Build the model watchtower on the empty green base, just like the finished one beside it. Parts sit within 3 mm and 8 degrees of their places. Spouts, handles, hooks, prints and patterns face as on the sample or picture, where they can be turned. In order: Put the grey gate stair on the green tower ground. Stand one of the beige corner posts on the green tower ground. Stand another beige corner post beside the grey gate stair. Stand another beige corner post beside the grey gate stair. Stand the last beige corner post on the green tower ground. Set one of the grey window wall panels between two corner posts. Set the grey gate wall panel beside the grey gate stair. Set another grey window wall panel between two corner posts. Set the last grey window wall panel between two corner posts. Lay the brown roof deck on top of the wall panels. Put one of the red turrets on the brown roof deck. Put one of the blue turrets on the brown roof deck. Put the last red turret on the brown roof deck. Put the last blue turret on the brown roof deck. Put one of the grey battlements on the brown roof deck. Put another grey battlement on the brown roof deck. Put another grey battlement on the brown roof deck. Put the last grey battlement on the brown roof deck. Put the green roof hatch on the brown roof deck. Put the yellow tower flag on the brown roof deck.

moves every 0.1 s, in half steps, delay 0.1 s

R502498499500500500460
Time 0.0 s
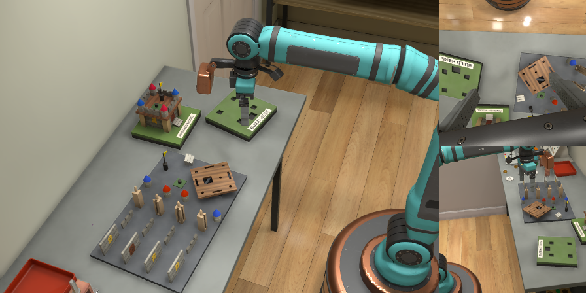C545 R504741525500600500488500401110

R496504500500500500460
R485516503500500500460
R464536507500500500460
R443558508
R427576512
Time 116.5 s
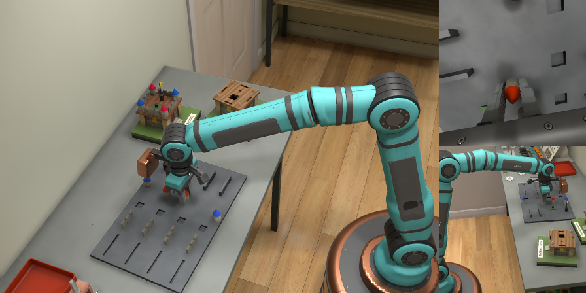C545 R457800494500600500457500410023

R502468506
R511454528
R520444554
R532446586
R540452605
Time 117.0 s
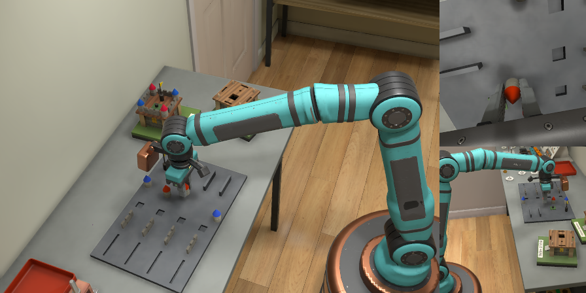C545 R458793500500600500457500410023

R545460621
R545464625
R545466625
R547464624
R547464624
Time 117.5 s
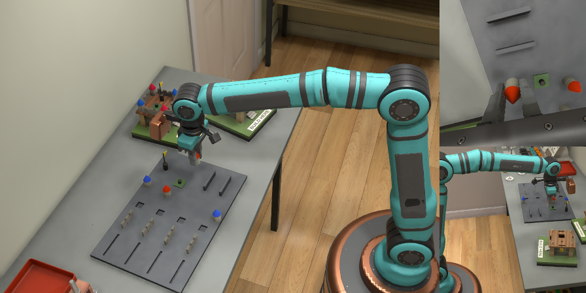C545 R467785524500600500457500410023

R545464625
R544466624
R544466624
R544466624
R547466624
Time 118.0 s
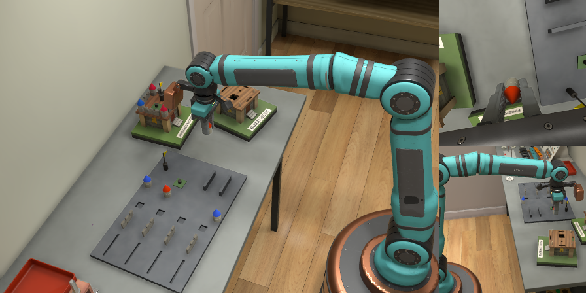C545 R475779548500600500457500410023

R546466623
R546466623
R544466624
R544466624
R544466624
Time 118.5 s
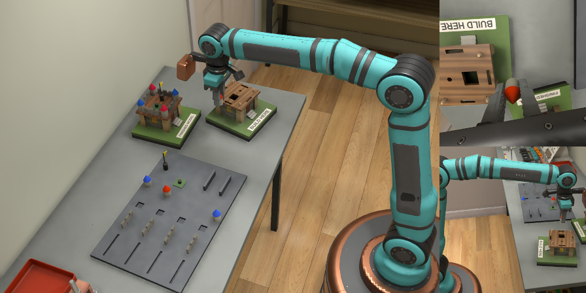C545 R485772577500600500457500410023

R545470621
R544484617
R540504605
R529522574
R517530541
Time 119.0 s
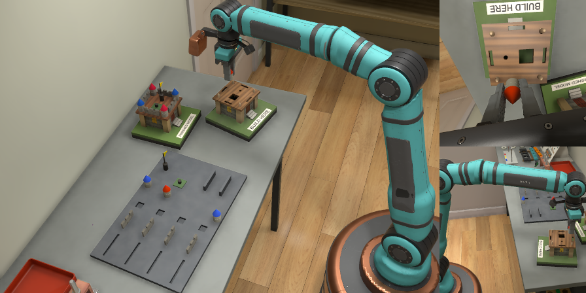C545 R493768600500600500457500410023

R507524515
hold
hold
hold
hold
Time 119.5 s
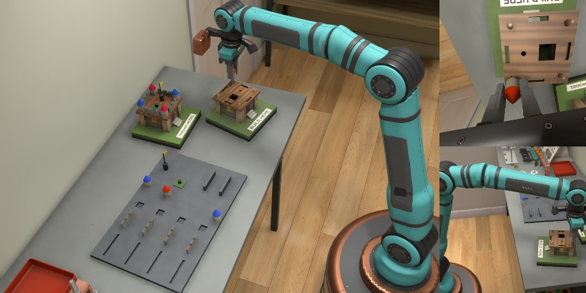C545 R495773605500600500457500410023

hold
hold
R502496496
R501496494
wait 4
R502506499
R503514501
R503520501
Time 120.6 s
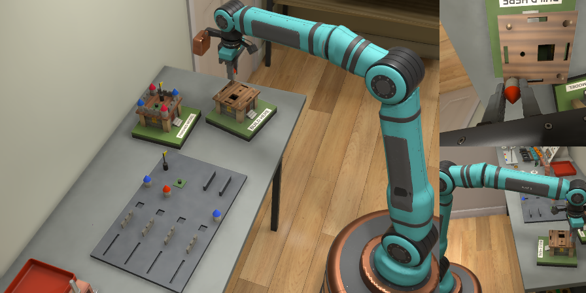C545 R495773605500600500457500410023

R502518499
R501524497
R501530497500500500500
R502526499
R502516499
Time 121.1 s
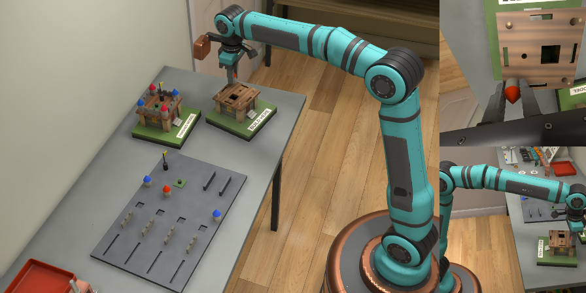C545 R495779605500600500457500410023

hold
hold
R502502499
R502498499500500500511
hold
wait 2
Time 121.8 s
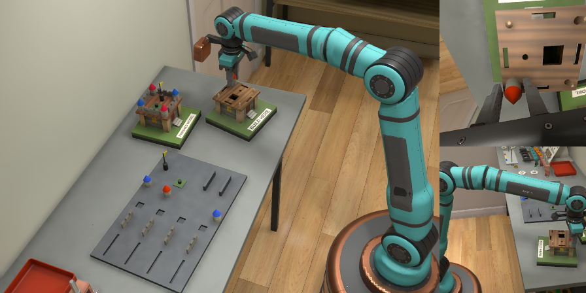C545 R495780605500600500457500410034

R501492497
R501482497
R501466497
R502440499
R497422492
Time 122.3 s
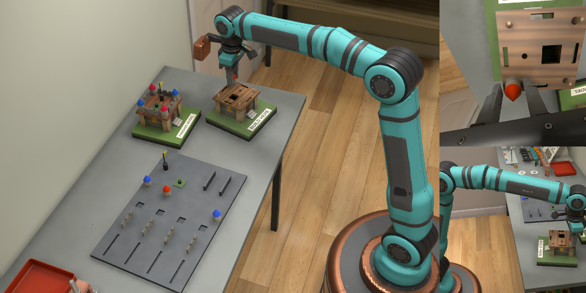C545 R495776605500600500457500410034

R477424465
R454442429
R433472400
R423494388500500500506
R419510383
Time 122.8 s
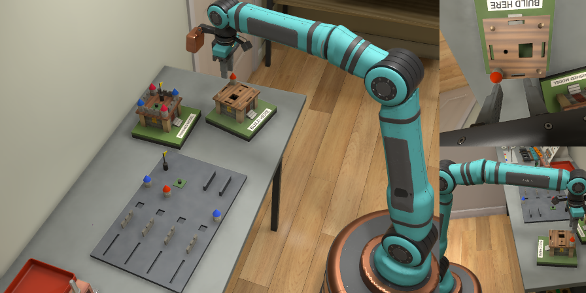C545 R487765594500600500457500410034

R420516380
R419518379
R419518379
R418518381
R418518381
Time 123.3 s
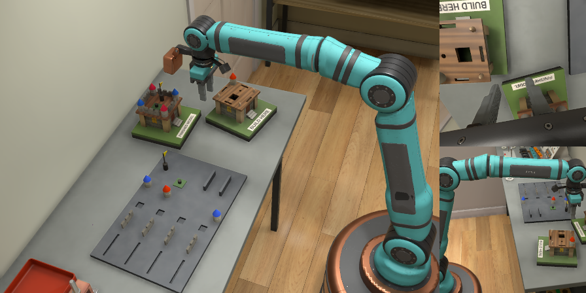C545 R471768572500600500457501410040

R418518381
R418520381
R418520381
R420518380
R419518379
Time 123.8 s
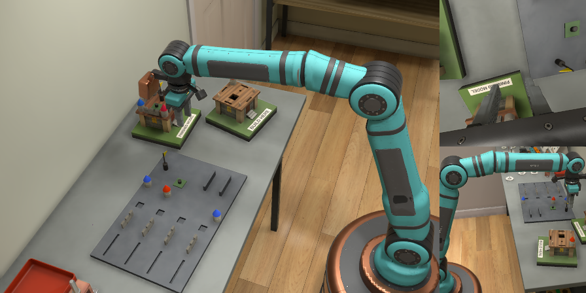C545 R454773548500600500457501410040

R417518380
R418520381
R421526385
R427534390
R434544402
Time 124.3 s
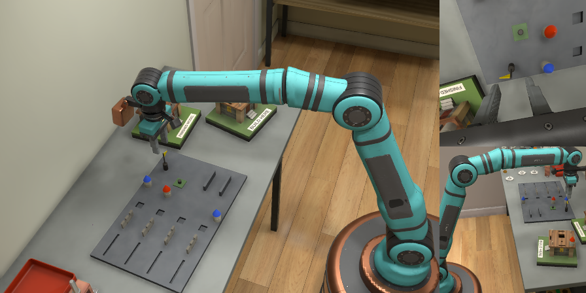C545 R435778521500600500457501410040

R453550431
R473548458
R491530482
R498514494
hold
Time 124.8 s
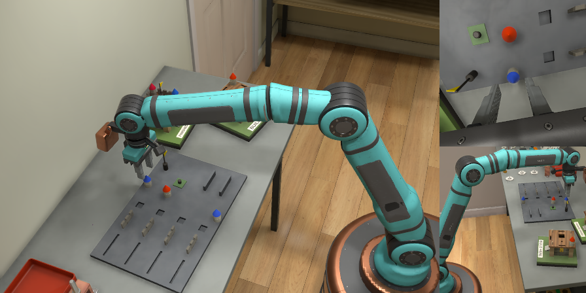C545 R427787509500600500457500410040

hold
hold
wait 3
R502498503
hold
hold
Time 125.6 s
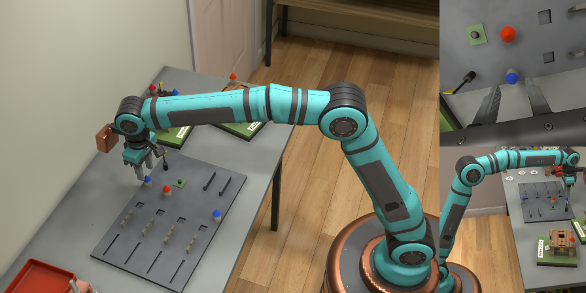C545 R427788509500600500457500410040

hold
hold
R502510499
R502524499
R502544499
R500556500
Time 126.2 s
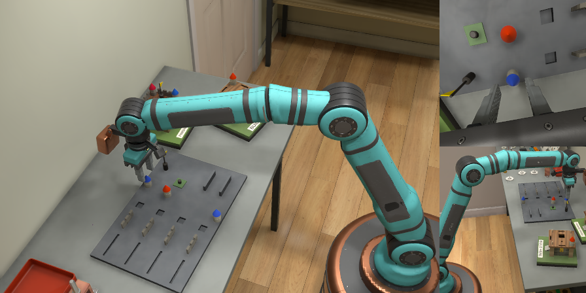C545 R427791509500600500457500410040

R501554502
R503544501
R503524501
hold
hold
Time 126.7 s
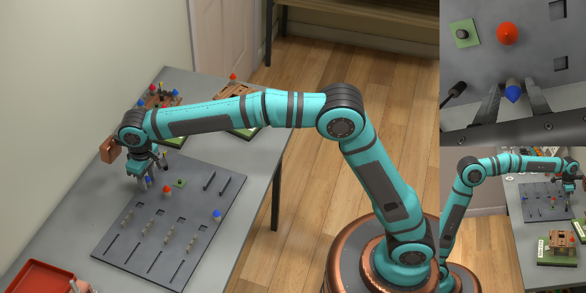C545 R427800509500600500457500410040

R502498499500500500461
hold
hold
hold
R500494500
R501482502
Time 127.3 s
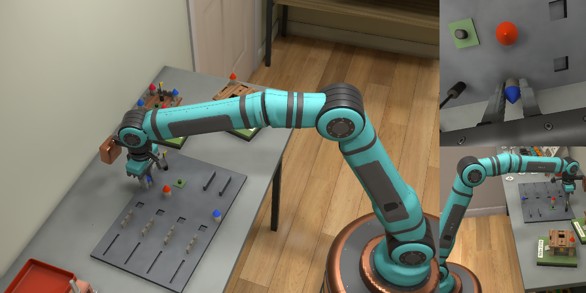C545 R427800509500600500457500410023

R503462501
R507432507
R515406516
R531392540
R547396562
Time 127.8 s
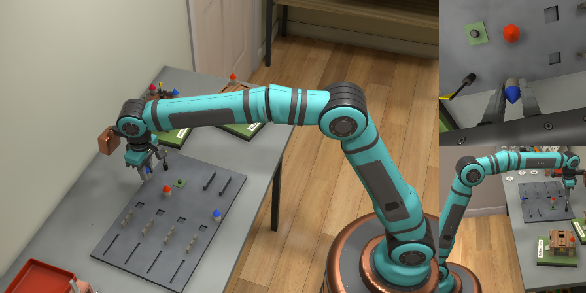C545 R429787512500600500457500410023

R563418586
R575442604
R583466613
R585476617
R586482618
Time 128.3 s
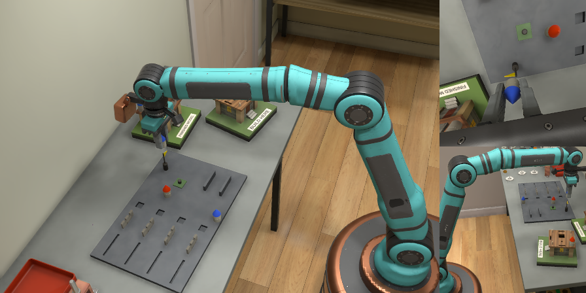C545 R443775533500600499457500410023

R586482618
R586484618
R588482617
R587482615
R587482615
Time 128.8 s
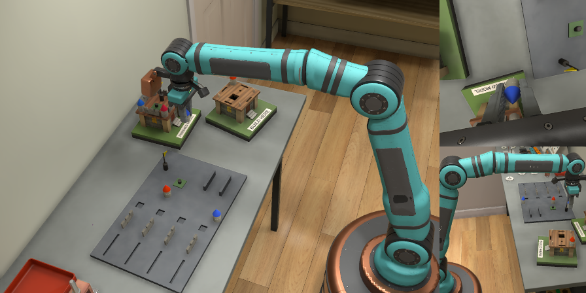C545 R461772557500600499457499410023

R585480617
R585482617
R583486613
R578492602
R559508576
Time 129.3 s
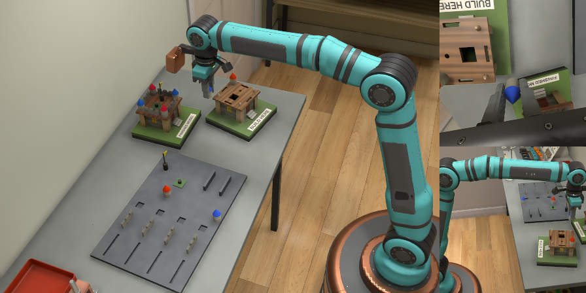C545 R478769582500600499457499410023

R538522547
R517522520
hold
hold
hold
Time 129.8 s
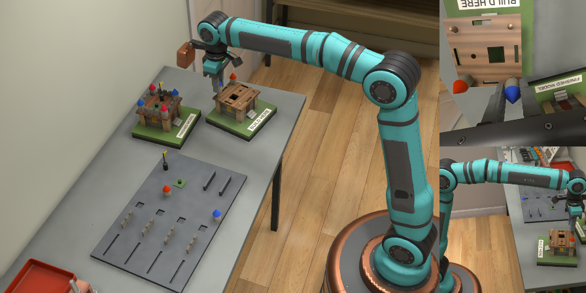C545 R483772588500600500457500410023

hold
hold
hold
R501498497
R500498496
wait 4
R503506498
R503514498
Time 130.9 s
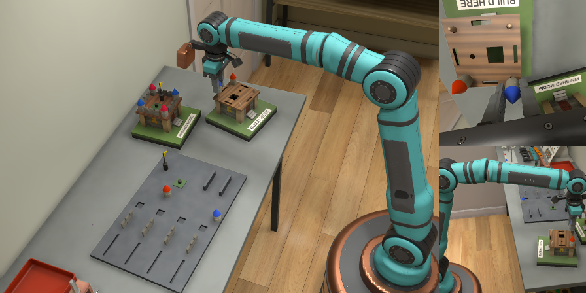C545 R482773588500600500457500410023

R503518498
R502518499
R501524497
R501530497
R501526497
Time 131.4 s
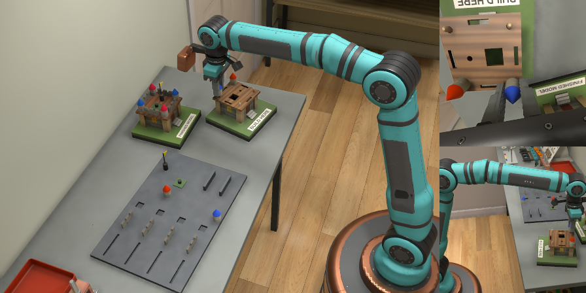C545 R482777588500600500457500410023

hold
hold
hold
R502502499
R502498499500500500511
hold
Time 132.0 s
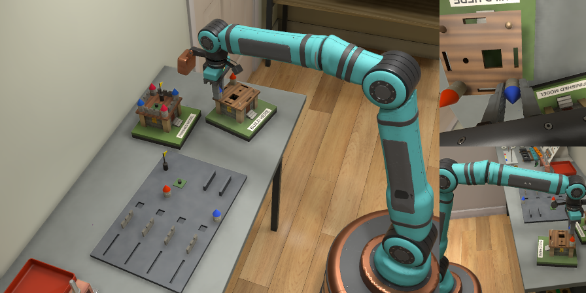C545 R482779588500600500457500410033

hold
hold
R501492497
R501482497
R501468497
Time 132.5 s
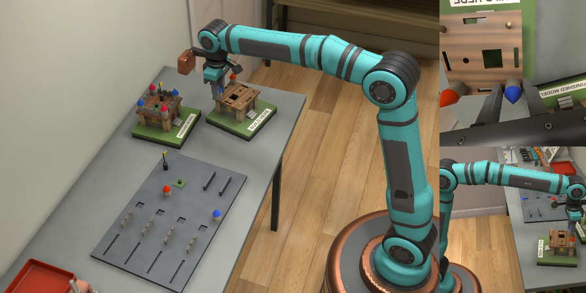C545 R482779588500600500457500410034

R503446498
R500430493
R488426467
R473438436
R459466403
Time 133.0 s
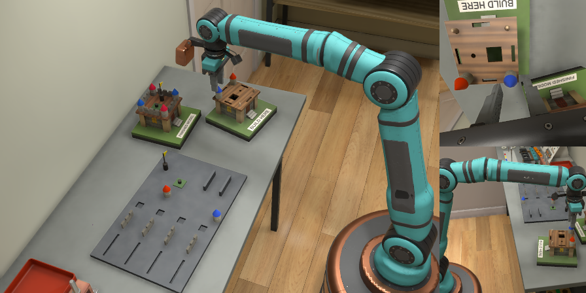C545 R481767584500600500457500410034

R451492387500500500506
R447512377
R446520376
R447522374
R447520374
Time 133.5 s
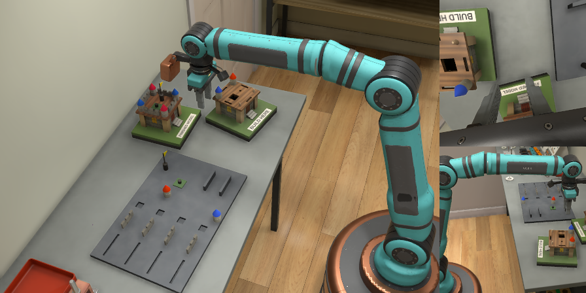C545 R471768562501600500457501410040

R447520374
R446520373
R445522374
R445522374
R446522376
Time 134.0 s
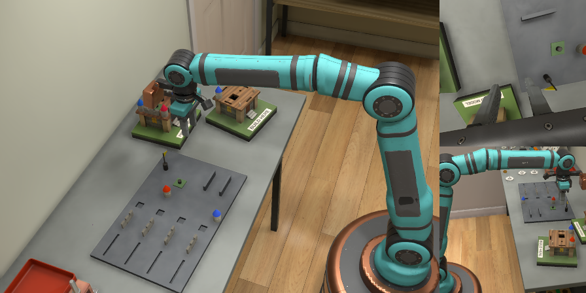C545 R459772536501600500457501410040

R446522376
R448522376
R448528379
R452538388
R458548401
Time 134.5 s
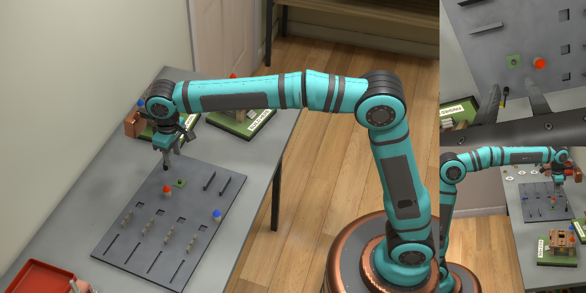C545 R447779508501600500457501410040

R472550430
R486546459
R495530484
hold
hold
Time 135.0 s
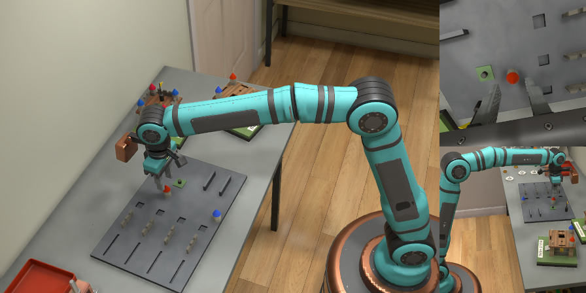C545 R443788499501600500457500410040

hold
hold
hold
hold
R502498503
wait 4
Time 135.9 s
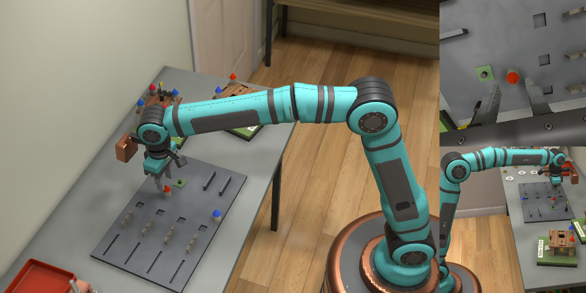C545 R443788499500600500457500410040

R502508499
R502524499
R502544499501500502500
R503558501
R503556501
R503544501
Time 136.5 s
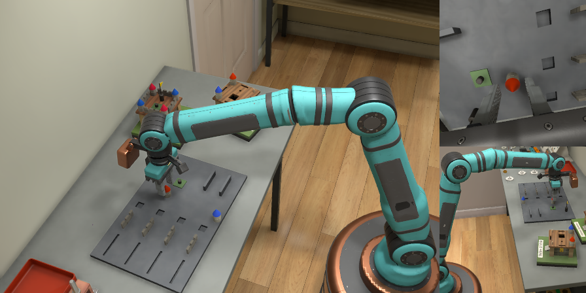C545 R443796499500600500457500410040

R502526499
hold
hold
R501498502500500500461
hold
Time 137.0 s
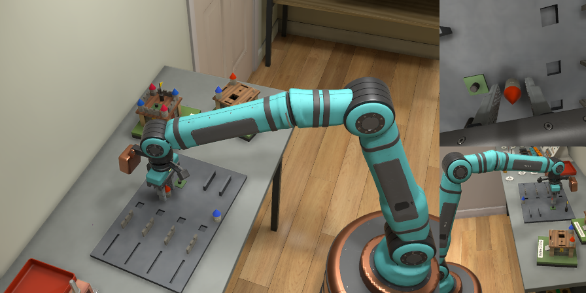C545 R443800499500600500457500410027

hold
hold
R502494499
R503484501
R505468504
R520452523
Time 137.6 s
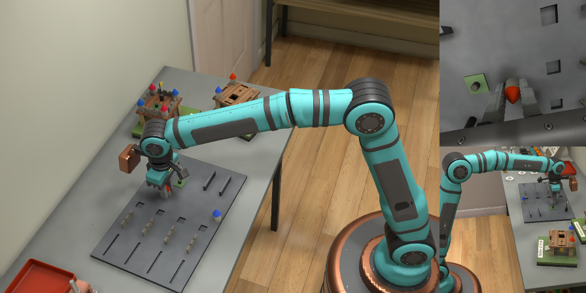C545 R443798499500600500457500410023

R537444545
R557444573
R570450590
R577456600
R581460603
